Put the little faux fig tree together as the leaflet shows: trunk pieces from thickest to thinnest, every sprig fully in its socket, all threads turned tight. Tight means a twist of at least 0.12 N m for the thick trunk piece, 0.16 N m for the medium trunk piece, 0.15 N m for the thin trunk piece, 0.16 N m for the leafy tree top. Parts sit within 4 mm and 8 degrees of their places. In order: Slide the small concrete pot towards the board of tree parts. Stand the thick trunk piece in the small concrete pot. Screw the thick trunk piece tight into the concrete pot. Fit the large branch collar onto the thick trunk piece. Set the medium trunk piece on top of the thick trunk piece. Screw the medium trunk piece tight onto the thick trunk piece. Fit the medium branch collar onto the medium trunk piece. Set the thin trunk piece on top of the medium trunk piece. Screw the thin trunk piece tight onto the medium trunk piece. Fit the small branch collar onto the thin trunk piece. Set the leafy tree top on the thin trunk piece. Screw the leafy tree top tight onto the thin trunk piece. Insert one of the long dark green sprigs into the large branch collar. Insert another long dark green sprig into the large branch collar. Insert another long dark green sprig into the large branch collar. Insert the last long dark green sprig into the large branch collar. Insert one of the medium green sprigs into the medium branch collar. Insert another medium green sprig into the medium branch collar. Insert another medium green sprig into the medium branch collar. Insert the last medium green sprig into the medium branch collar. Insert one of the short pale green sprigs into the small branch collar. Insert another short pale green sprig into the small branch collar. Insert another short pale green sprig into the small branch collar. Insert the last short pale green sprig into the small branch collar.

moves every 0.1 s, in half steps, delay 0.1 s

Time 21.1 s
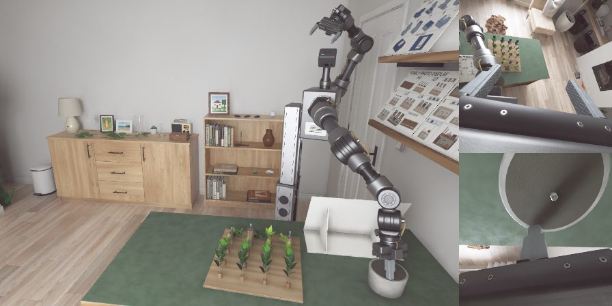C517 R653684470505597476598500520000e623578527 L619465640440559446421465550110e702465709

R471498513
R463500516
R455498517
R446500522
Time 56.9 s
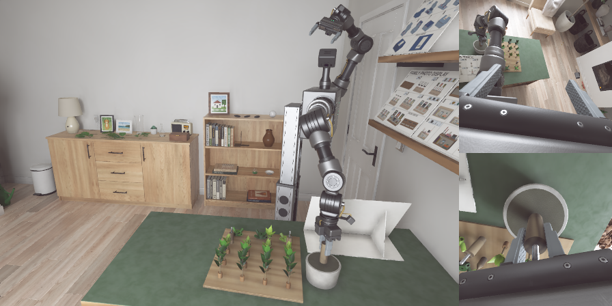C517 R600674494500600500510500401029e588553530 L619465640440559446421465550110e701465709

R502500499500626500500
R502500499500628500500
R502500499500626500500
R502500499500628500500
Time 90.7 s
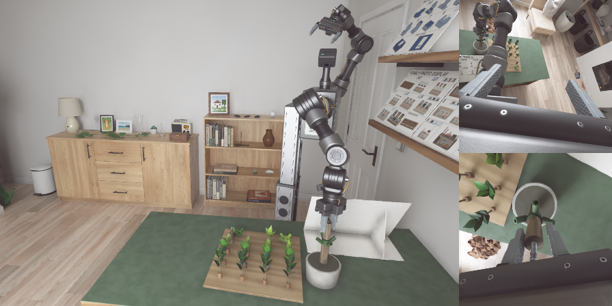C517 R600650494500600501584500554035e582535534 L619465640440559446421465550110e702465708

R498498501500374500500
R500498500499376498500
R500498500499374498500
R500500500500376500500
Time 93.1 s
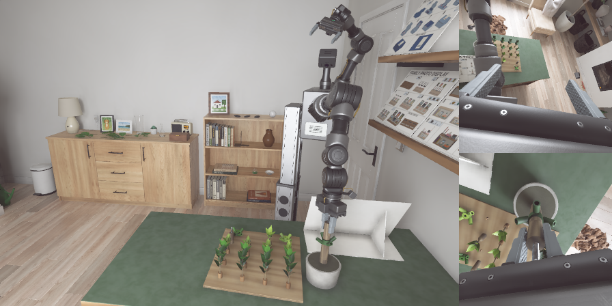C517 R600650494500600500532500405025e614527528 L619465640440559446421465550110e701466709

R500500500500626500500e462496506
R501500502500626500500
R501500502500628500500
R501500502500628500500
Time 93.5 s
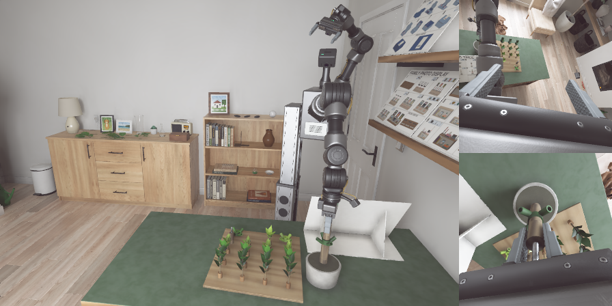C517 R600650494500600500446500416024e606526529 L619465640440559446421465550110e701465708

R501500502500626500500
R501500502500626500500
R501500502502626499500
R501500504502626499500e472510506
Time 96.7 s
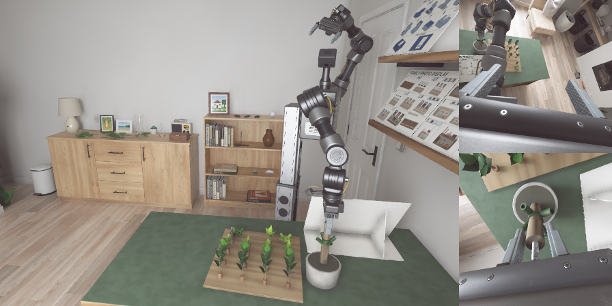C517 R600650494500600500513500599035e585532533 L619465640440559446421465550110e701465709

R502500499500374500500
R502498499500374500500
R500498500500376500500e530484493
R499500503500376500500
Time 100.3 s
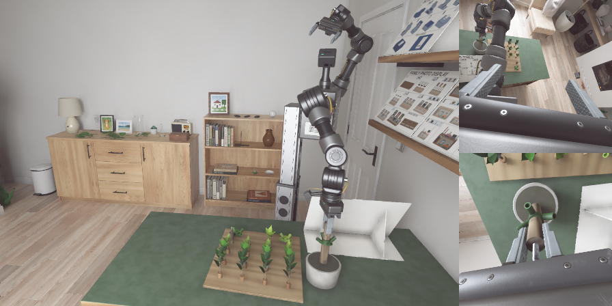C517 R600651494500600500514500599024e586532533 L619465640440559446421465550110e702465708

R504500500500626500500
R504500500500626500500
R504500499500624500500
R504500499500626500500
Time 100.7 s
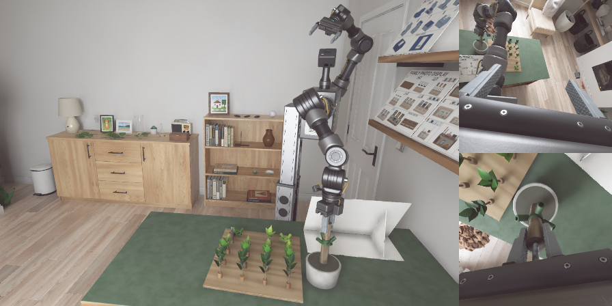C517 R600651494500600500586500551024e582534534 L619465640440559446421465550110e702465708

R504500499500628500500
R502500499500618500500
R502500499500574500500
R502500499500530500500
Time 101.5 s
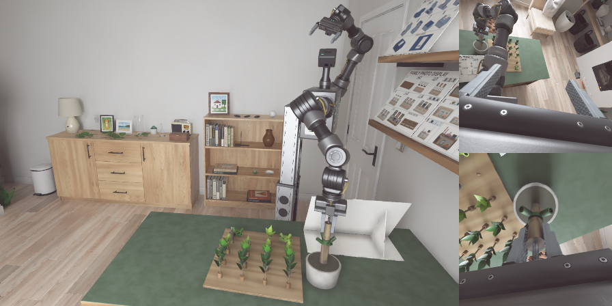C517 R600651494500600500594500467024e580537535 L619465641440559446421465550110e702465708

R502500499500382500500
R500498500500380500500
R500498500500380500500
R500498500500380500500e519484495
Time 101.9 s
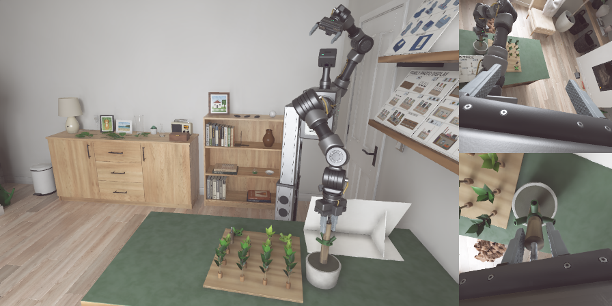C517 R600651494500600500589500546035e582535534 L619465640440559446421465550110e702465708

R498500501500382500500
R498500501500382500500
R500498500500382500500
R503498501500380500500
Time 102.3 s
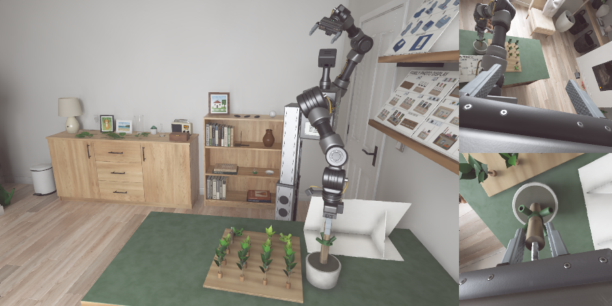C517 R600651494500600500524500597035e585533533 L619465640440559446421465550110e701465709

R501500502500382500500
R500500500500382500500
R500500500500380500500
R500498500500382500500
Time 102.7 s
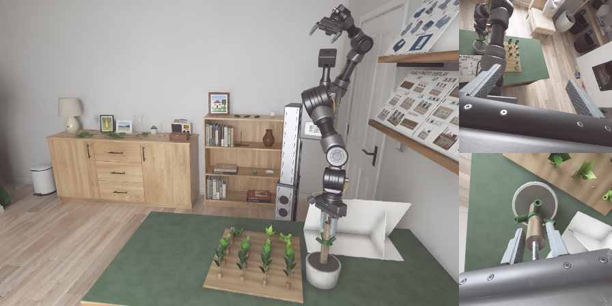C517 R600651494500600500444500583035e589531532 L619465640440559446421465550110e701465709

R501500502500380500500
R501500502499382498500
R500500500499380498500e531490493
R500498500500382500500
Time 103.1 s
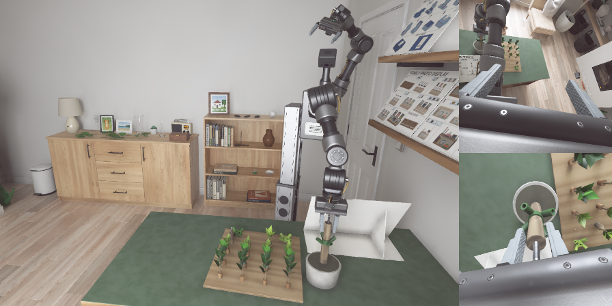C517 R600651494500600500401500512035e593529531 L619465640440559446421465550110e701465709

R500498500500380500500
R500498500500382500500
R500500500500382500500
R500500500499382498500
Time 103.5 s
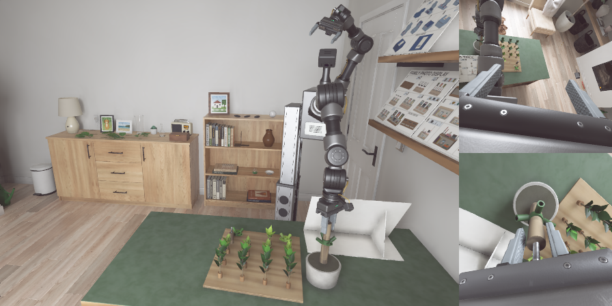C517 R600651494500600500425500434035e600527530 L619465640440559446421465550110e701465709

R501500502499380498500e540496494
R499498503500380500500
R500498500500382500500
R502500499500398500464
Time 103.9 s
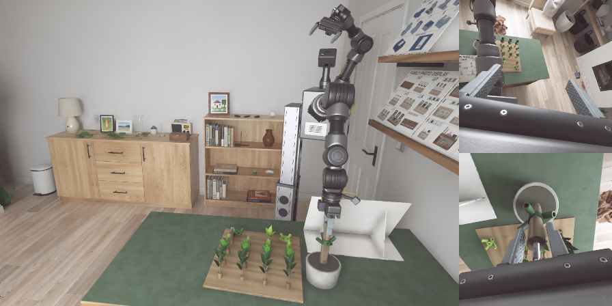C517 R600651494500600500501500400035e608526528 L619465640440559446421465550110e701465708

R500500500500476500500
R500500500500562500500
R498498501500610500500
R498500501500620500500
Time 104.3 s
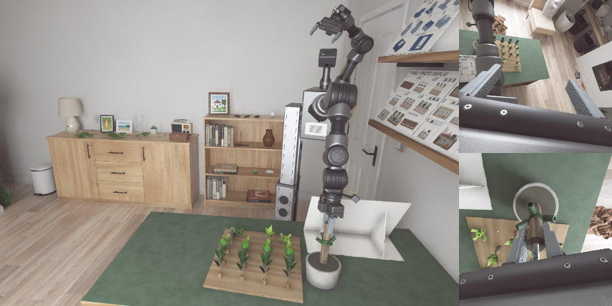C517 R600651494500600500501500400025e610526528 L619465640440559446421465550110e702465708

R499500503500620500500e464500507
R501498502500620500500
R501498502500618500500
R501498502500620500500
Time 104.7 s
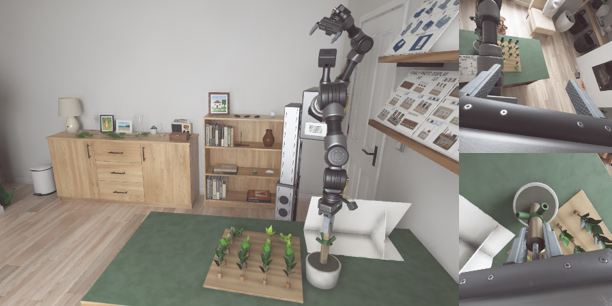C517 R600651494500600500426500433024e602526529 L619465640440559446421465550110e701465708

R500498504500618500500
R501498504500618500500
R501498504500618500500
R501498504500618500500e478510504
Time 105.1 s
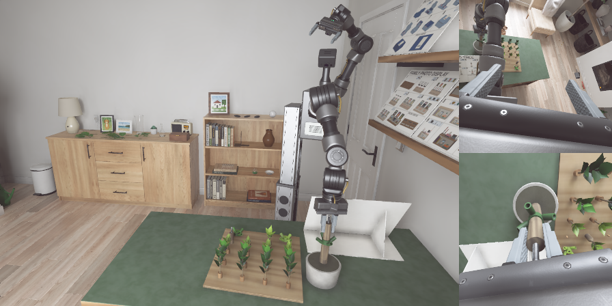C517 R600651494500600500401500511024e595528531 L619465640440559446421465550110e701465708

R501498504500618500500
R503498503500618500500
R503498503500618500500
R503498503500620500500
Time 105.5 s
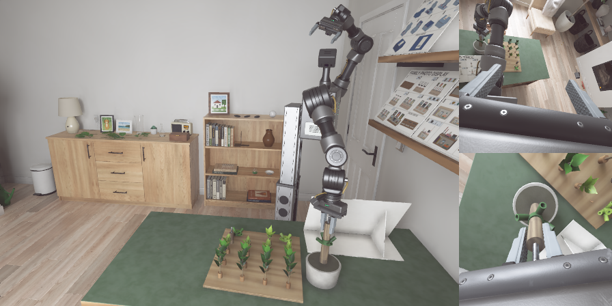C517 R600651494500600500442500582024e590530532 L619465640440559446421465550110e701465708

R503498503500618500500
R505498502500620500500
R504498500500618500500
R504498500500618500500
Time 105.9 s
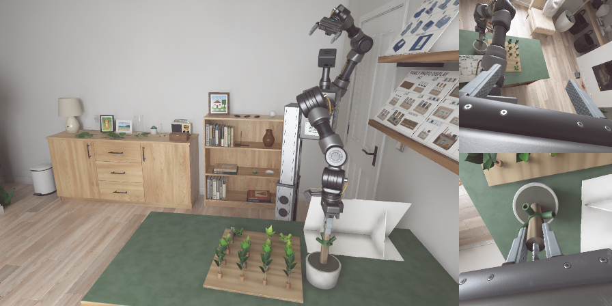C517 R600651494500600500523500597024e585532533 L619465640440559446421465550110e701465708

R504498500500620500500
R504498500500618500500
R504498499500618500500
R504498499500618500500
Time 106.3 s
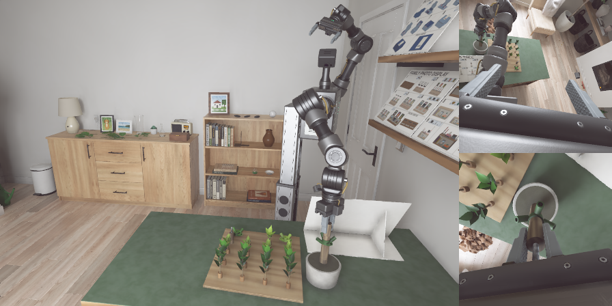C517 R600651494500600500588500548024e582535534 L619465640440559446421465550110e701465708

R504498499500620500500
R502498499500610500500
R502498499502574499500
hold
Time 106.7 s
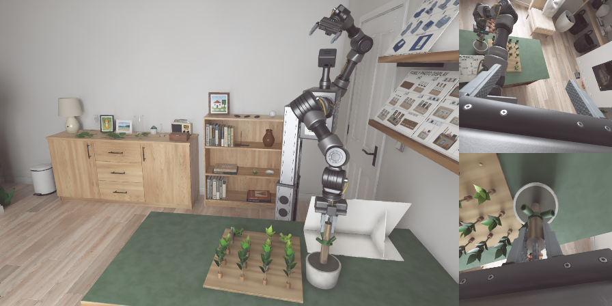C517 R600651494500600500596500471025e580537535 L619465640440559446421465550110e701465709

R502498499
hold
hold
R502498499498502501521
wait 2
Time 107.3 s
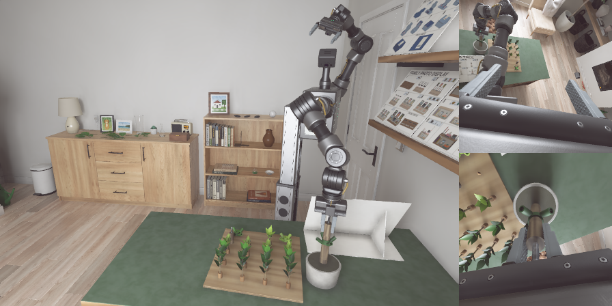C517 R600651494500600501594500466025e580537535 L619465640440559446421465550110e701465709

R500498500500500500500
hold
hold
R498492501
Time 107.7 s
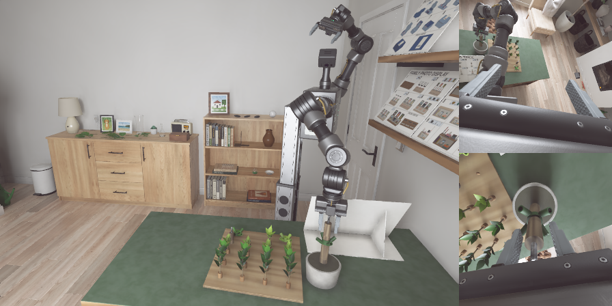C517 R600651494500600500594500465046e580537535 L619465640440559446421465550110e701465709

R498480501
R501464502
R501452504500496500500
R496452518501482491500
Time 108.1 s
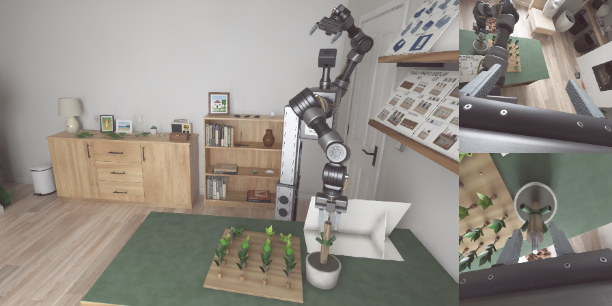C517 R600646494500600500594500466046e579535536 L619465640440559446421465550110e701465708

R488466547504460477500
R473490570508442465500
R456516583512434459500
R438538587518430461487
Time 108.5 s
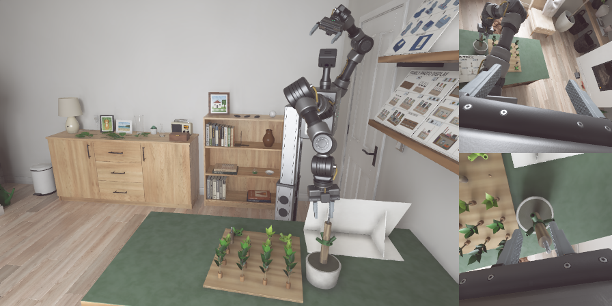C517 R597641504516599506599484495046e574525541 L619465641440559446421465550110e701465708

R423550586520428467500
R413558582520430473500
R404558574518432480500
R399558572515432488500
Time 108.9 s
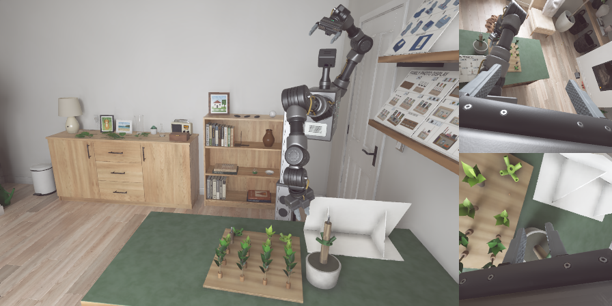C517 R580651521528591531584461538033e571531541 L619465640440559446421465550110e701465708

R394556570511434494500
R389556569506434498500
R390554565500434500500
R391552564493434503500
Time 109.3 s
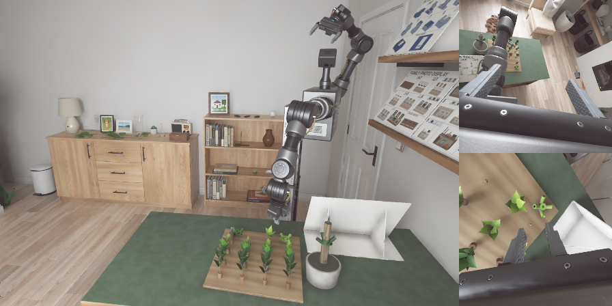C517 R558663535513587547556454569033e576545536 L619465640440559446421465550110e701465709

R393550563486434503500
R400548565481434501500
R409546566475434496500
R421544570469432492500
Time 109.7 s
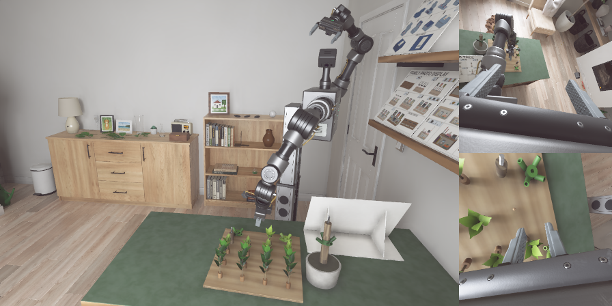C517 R537674549492592539517462591033e578554534 L619465640440559446421465550110e701465709

R431542573465432487500e481572518
R445542576465434481500
R454546583465432475500
R469546578472442476500e438598568
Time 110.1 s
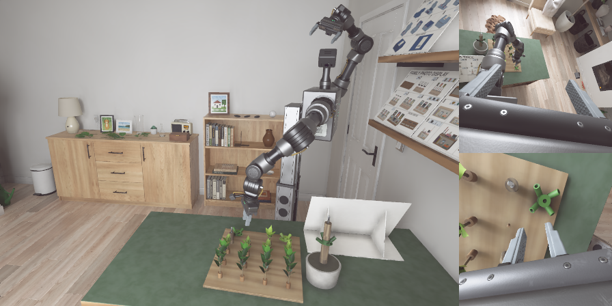C517 R524682563490599513470484594033e576568537 L620465640440559446421465550110e701465709

R488546549480458482500
R498536529489474489500
R504520511496488495500
hold
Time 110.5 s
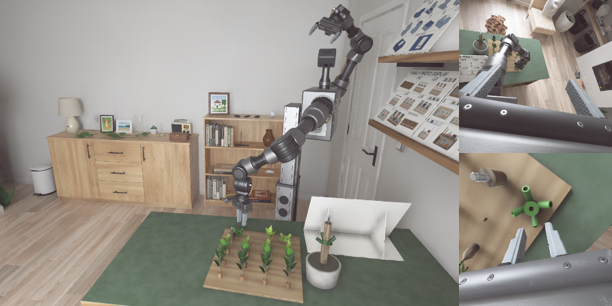C517 R522690572500600500445500583033e566584549 L619465641440559446421465550110e701465708

hold
R500500500500500500500
R500504500
R501524502
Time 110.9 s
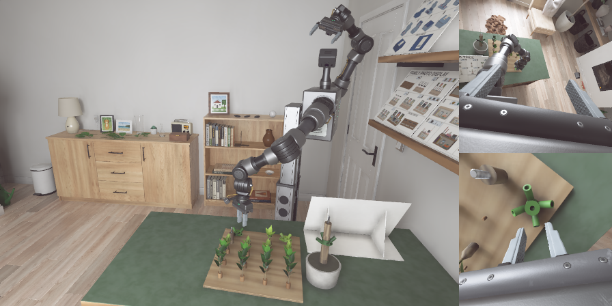C517 R522691572500600500444500583033e565585549 L619465640440559446421465550110e701465708

R502546499
R502554499
R502546499
R501530502
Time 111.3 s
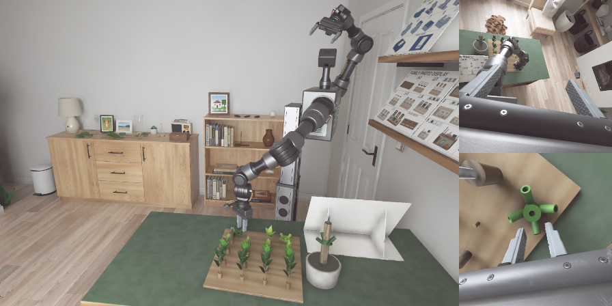C517 R522699572500600500444500583033e565589552 L619465640440559446421465550110e701465708

R500514500
hold
hold
R500498500500502500467
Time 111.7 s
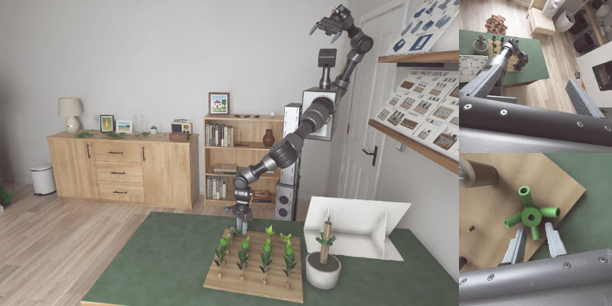C517 R522702572500600500444500583033e565592554 L619465641440559446421465550110e701465708

hold
R500500500
hold
hold
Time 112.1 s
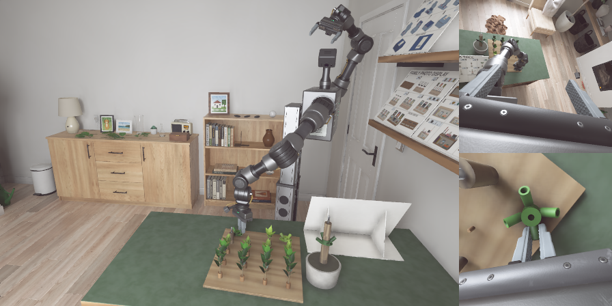C517 R522702572500600500445500584012e565592554 L619465640440559446421465550110e701465708

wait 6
R500502500
hold
hold
R500480500
R502456499499498498500
R505432492500488500500
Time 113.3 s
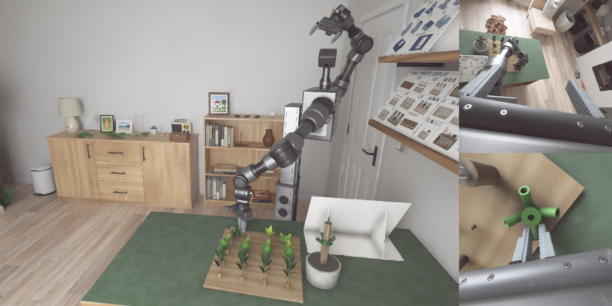C517 R522700572500600500445500584012e565591553 L619465640440559446421465550110e701465708

R519420482500474500500
R539414462503460501500
R557414442504448500500
R568420430504442500500
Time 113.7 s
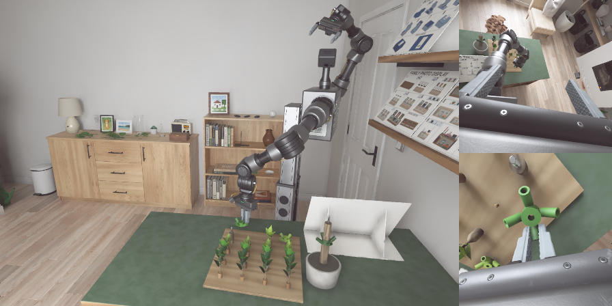C517 R527684567499600501429499570012e569578544 L619465641440559446421465550110e701465708

R573424426504438500500
R575430425504438500500
R576430425503440501500
R578430422501440502500e530368495
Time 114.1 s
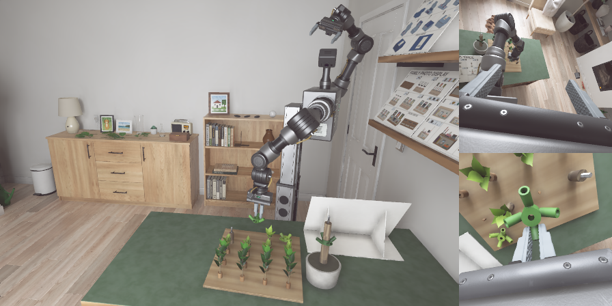C517 R542669551498600502406497534012e578554534 L619465640440559446421465550110e701465708

R576432425501442502500e529380504
R576430423501444502500e536396506
R576430423503444501500
R575430421502446499500
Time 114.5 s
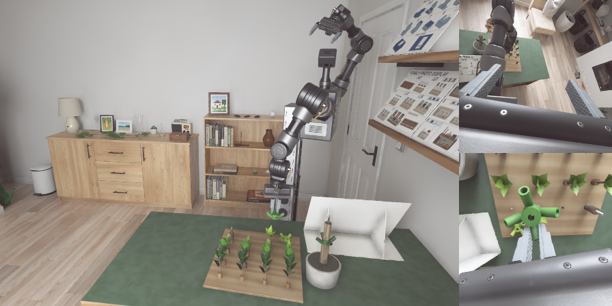C517 R558654536495600501400495493012e585529534 L619465641440559446421465550110e701465708

R576430423499448498500
R576428423499450498500
R575430425499452498500
R575430425501452497500
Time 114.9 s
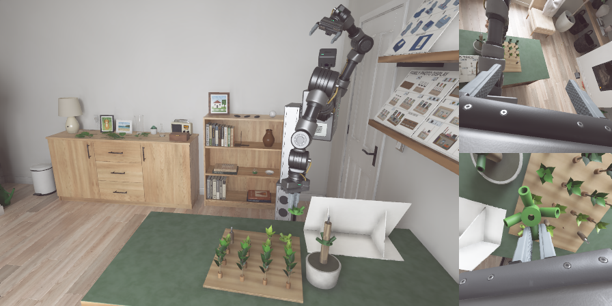C517 R573640520496600500410496457012e595513536 L619465640440559446421465550110e702465708

R575432425500452496500
R575444425500454496500
R568460430500458496500
R549492450502466495500
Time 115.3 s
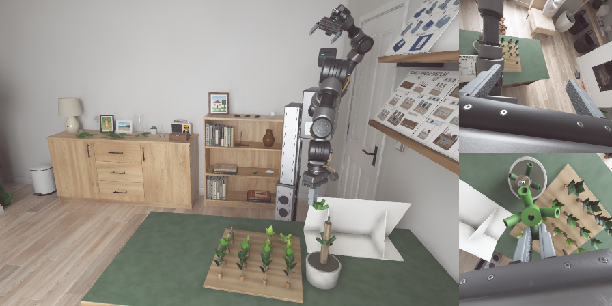C517 R589627504498600499429498430012e605504538 L619465641440559446421465550110e702465708

R530520467501476497500e517528483
R512524487499486498500
hold
hold
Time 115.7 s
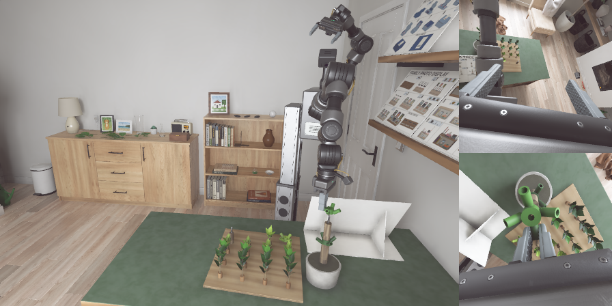C517 R594630498500600500441500420012e609508536 L619465640440559446421465550110e701466709

hold
hold
R500500500
hold
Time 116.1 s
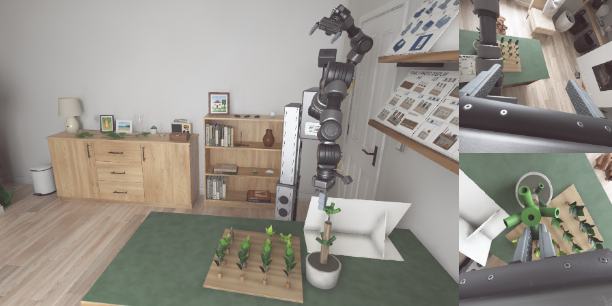C517 R594629499500600500440500420012e609508536 L619465641440559446421465550110e701466709

R501504497
R501508497501498502500
R500510500
R501512502
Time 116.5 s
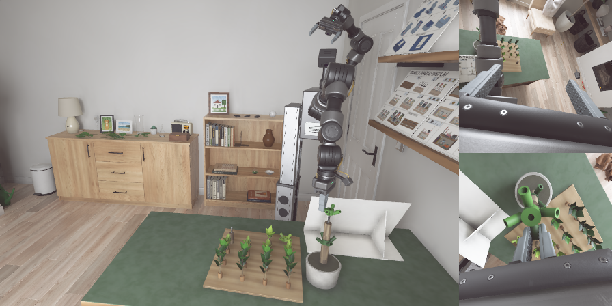C517 R594631498500600500441500419012e609508535 L619465640440559446421465550110e701466709

R501512502
R500510500
R500510500
R500512500
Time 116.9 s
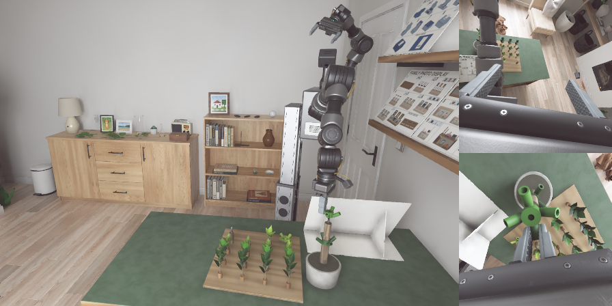C517 R594633498499600500441500419012e609510534 L619465640440559446421465550110e701466709

R500508500
hold
hold
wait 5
R500510500
